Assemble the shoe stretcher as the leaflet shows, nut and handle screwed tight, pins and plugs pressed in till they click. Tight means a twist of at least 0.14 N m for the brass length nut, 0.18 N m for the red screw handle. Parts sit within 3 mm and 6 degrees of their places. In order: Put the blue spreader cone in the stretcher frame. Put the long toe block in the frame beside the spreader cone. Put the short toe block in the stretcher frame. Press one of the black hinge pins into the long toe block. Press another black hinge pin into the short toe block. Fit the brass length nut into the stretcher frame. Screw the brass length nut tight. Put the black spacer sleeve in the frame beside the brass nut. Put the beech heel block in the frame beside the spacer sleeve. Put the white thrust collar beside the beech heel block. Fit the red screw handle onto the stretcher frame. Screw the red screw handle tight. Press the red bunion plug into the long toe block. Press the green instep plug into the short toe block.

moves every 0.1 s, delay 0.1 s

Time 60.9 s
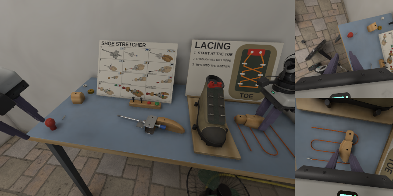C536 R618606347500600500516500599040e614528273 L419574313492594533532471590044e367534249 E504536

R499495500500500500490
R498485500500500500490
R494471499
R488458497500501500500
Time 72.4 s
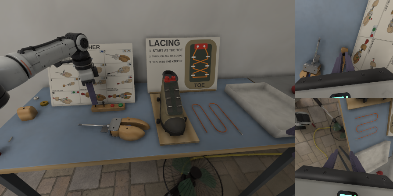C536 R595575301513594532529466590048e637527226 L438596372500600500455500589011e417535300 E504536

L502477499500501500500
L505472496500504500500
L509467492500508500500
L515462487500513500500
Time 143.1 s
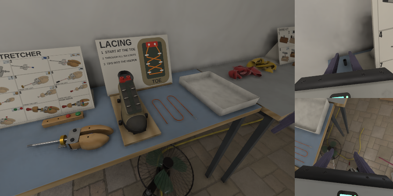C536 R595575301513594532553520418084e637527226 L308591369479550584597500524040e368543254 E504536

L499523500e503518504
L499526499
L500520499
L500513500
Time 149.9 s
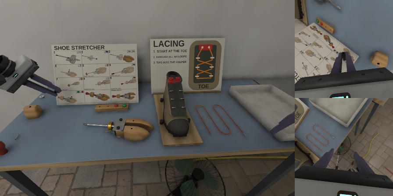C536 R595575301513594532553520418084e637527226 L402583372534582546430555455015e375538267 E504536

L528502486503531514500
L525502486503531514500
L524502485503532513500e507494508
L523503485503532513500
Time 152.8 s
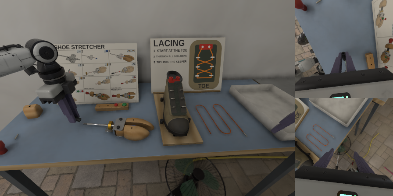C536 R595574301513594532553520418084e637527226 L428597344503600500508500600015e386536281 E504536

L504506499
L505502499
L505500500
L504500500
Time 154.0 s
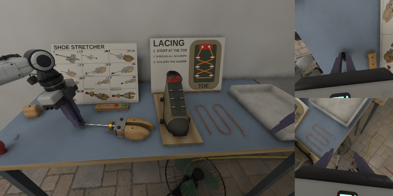C536 R595574301513594532553520418084e637527226 L431602343518598499508500600015e383540278 E504536

L502503500499500485500
L503503500499500484500
L502502500499500486500
L502501500499499490500
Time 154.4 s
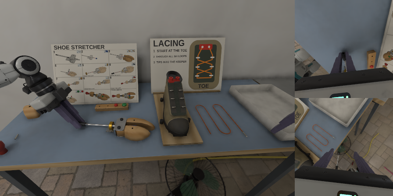C536 R595575301513594532553520418084e637527226 L432604343541591497508500600015e380543274 E504536

L504500500
L505500499500500498500
hold
hold
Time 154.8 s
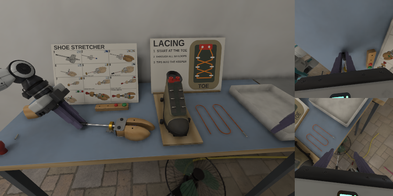C536 R595575301513594532553520418084e637527226 L433604343550587497507500600015e379545273 E504536

hold
L512500499
L524500498
L529500498
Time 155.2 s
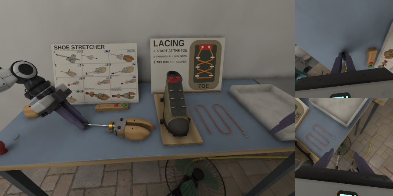C536 R595575301513594532553520418084e637527226 L437604343550587497507500600015e379545273 E504536

L529500498
L529500498
L528500498e508497510
L525500498
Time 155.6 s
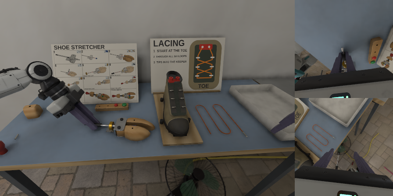C536 R595575301513594532553520418084e637527226 L450604342550587497507500600015e382546277 E504536

L521499498
L514500499
L509500499
hold
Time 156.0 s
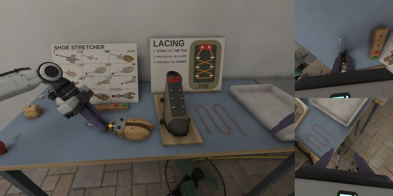C536 R595575301513594532553520418084e637527226 L458604341550587497507500600015e384545279 E504536

hold
L501500500
hold
hold
hold
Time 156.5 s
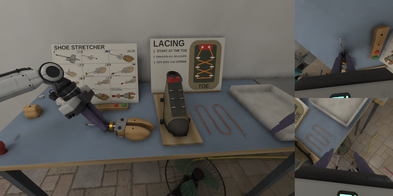C536 R595575301513594532553520418084e637527226 L458604341550587497507500600015e385546280 E504536

L500500500500500500540
L500500500500500500540
L500500500500500500540
L500500500500500500540
L500500500500500500540
L500500500500500500540
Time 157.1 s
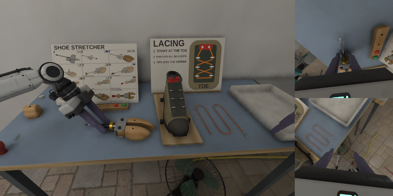C536 R595575301513594532553520418084e637527226 L458604341550587497507500600047e385545280 E504536

hold
hold
hold
hold
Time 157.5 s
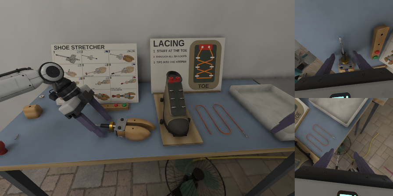C536 R595575301513594532553520418084e637527226 L458604341550587497507500600076e385545280 E504536

L498492500
L494476501
L484465503500499503500
L472463506500498509500
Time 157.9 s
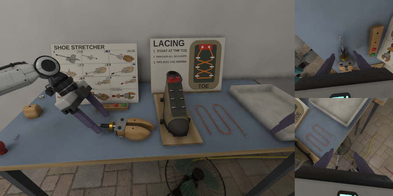C536 R595575301513594532553520418084e637527226 L456597342549587497507500600076e384544279 E504536

L458469511500496516500e504476503
L446478515500495521500e507476505
L437488517499494524500e509481506
L431496518499494525500e510484507
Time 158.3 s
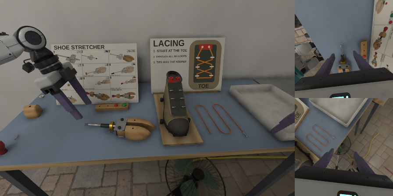C536 R595575301513594532553520418084e637527226 L436585347526596499500501600076e385535280 E504536

L429500518499494525500e511487508
L429501518498494525500e514490510
L429500518498494525500e516493511
L429500518498494525500e519495513
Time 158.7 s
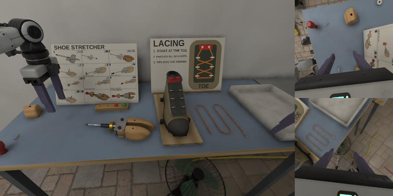C536 R595575301513594532553520418084e637527226 L405585354491600497490502600076e390529284 E504536

L430503517498494525500e521500514
L433508516498494525500e525506518
L442513514498495523500e527513519
L455516512498497519500e529517519
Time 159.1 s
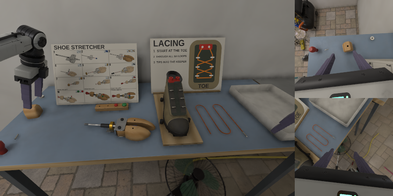C536 R595575301513594532553520418084e637527226 L376587361458590490480501598076e400529291 E504536

L471513508498498513500
L487506504
hold
hold
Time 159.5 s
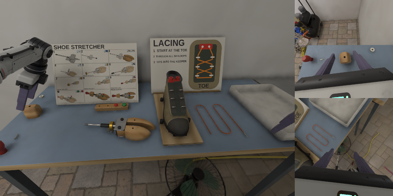C536 R595574301513594532553520418084e637527226 L366590363446583487477501597076e410535297 E504536

hold
hold
hold
L501515500
L501528500
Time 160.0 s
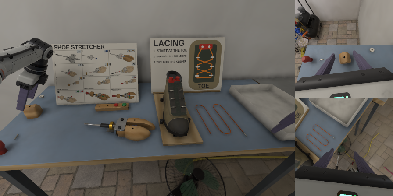C536 R595574301513594532553520418084e637527226 L366591363445583487477500597076e410535297 E504536

L501531501500499500500
L502526501
L502518500
L500511500
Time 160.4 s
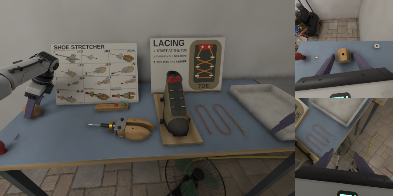C536 R595574301513594532553520418084e637527226 L366604363445582487477500597076e411541298 E504536

L499505500
L500502500
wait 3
L500500500500500500460
L500500500500500500460
L500500500500500500460
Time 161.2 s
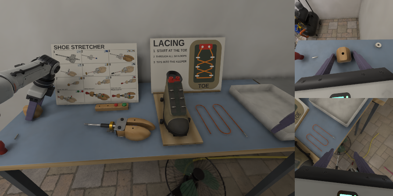C536 R595574301513594532553520418084e637527226 L366606363445583487477500597076e411543298 E504536

hold
L500500500500500500460
L500500500500500500490
L501494500500500500490
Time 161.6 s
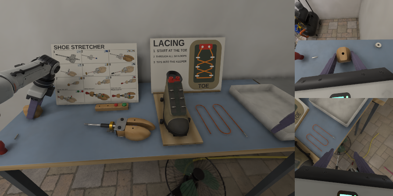C536 R595574301513594532553520418084e637527226 L366606363445583487477500597056e411543298 E504536

L502485500500500499490
L507473498501502495500
L517463496503504488500
L525458494503504483500
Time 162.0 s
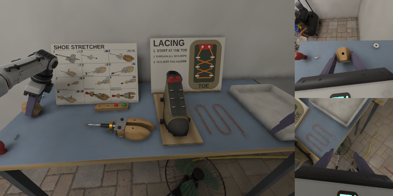C536 R595575301513594532553520418084e637527226 L368599363448584488478500598056e408538296 E504536

L531457493503505481500e479473483
L540465491503506480500e480477484
L548478487502505479500
L555489484500505479500
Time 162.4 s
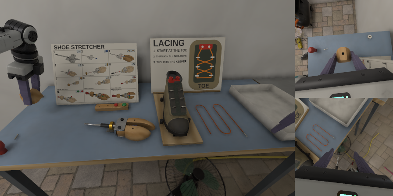C536 R595575301513594532553520418084e637527226 L381582360471596497486499599055e396527288 E504536

L561496483500506479500
L563500482501506479500
L563500481500505479500e486507488
L563501482500506478500
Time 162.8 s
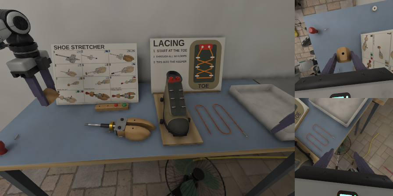C536 R595575301513594532553520418084e637527226 L407579353501600500495500600056e388529282 E504536

L563502482500506478500
L558508483500505479500
L551516485499505481500
L539520488499504485500e494514495
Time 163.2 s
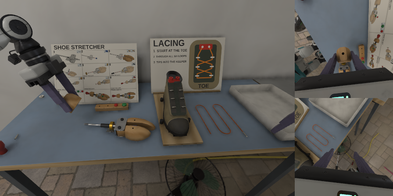C536 R595575301513594532553520418084e637527226 L433581346531595499503500600055e384534278 E504536

L522520494499502491500
L509514497
L503508499500500498500
hold
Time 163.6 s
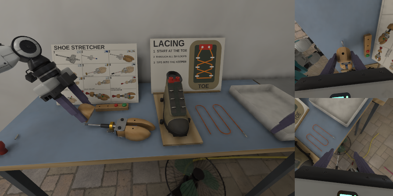C536 R595575301513594532553520418084e637527226 L444589342545589497507500600055e382539277 E504536

L500500500
hold
hold
L485502501
L471505502
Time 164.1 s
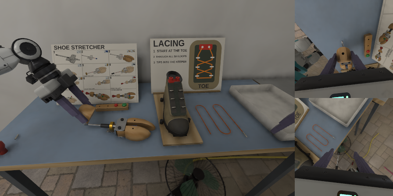C536 R595575301513594532553520418084e637527226 L445589342546589497507500600055e382539277 E504536

L468509502
L474513501
L486519501
L496523500
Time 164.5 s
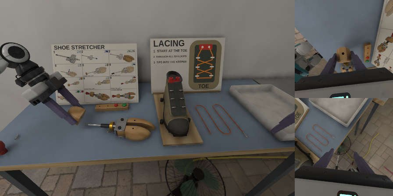C536 R595575301513594532553520418084e637527226 L432593343546589497507500600055e379541273 E504536

L501520500
L503512500
L505505500
L505501500
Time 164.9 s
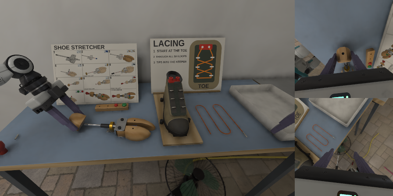C536 R595575301513594532553520418084e637527226 L432601343545589497507500600055e379544273 E504536

L504500500
L504500499
L503500499
L502501500
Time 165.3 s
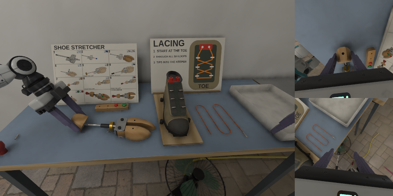C536 R595575301513594532553520418084e637527226 L434602343545589497507500600055e379544273 E504536

L501501500499500497500
L501502500499500494500e499501499
L501502500499500489500
L501501500499500486500
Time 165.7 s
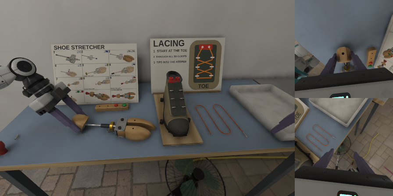C536 R595575301513594532553520418084e637527226 L434603343549587496507500600055e379545273 E504536

L501501500499500484500
L501501500499500484500
L502501500499500484500
L503501500499500484500
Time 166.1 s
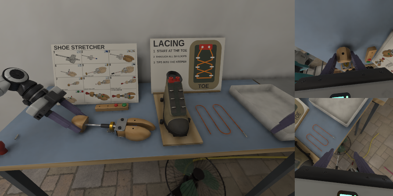C536 R595575301513594532553520418084e637527226 L435603343568573495507500600055e379549272 E504536

L503501500499500486500
L502500500499500490500
L504500500500500495500
L505500499
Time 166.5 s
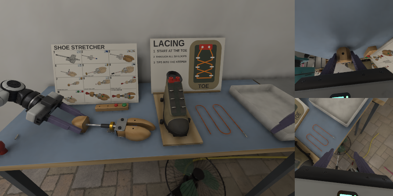C536 R595575301513594532553520418084e637527226 L436603343582558494507500600055e380554272 E504536

L503500499
hold
L500500500
hold
L502500500
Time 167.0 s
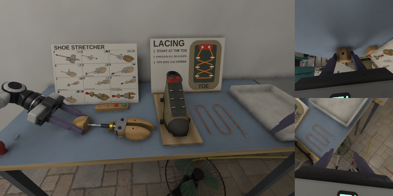C536 R595575301513594532553520418084e637527226 L437604343582557494507500600055e380555272 E504536

L514500499
L526500498e500498501
L530500497e500497501
L527500497
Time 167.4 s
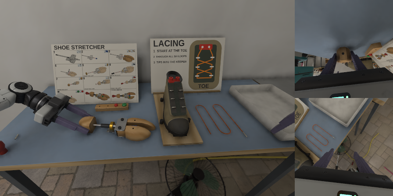C536 R595575301513594532553520418084e637527226 L445603342582557494508500600055e380554272 E504536

L519500498
L511500499
hold
hold
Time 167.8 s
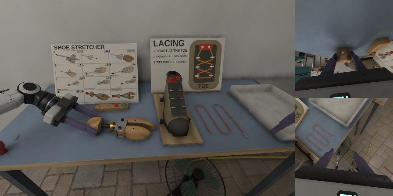C536 R595575301513594532553520418084e637527226 L452603341582557494507500600055e380554273 E504536

hold
hold
hold
L501500500500500500512
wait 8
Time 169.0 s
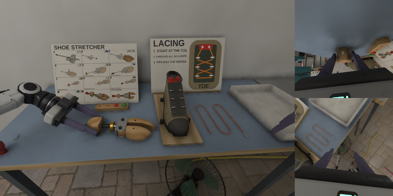C536 R595575301513594532553520418084e637527226 L452603341582557494507500600068e380554273 E504536

hold
L497492500
L492477501
L488466499500501502500
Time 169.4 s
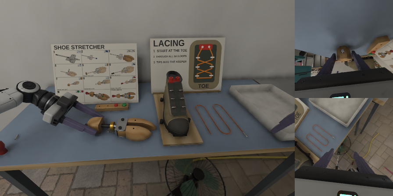C536 R595575301513594532553520418084e637527226 L451601341582557494507500600067e380554273 E504536

L488462494500503504500
L487459487501506510500e496477498
L485457479503510517500e497471499
L474464477504512522500e500472501
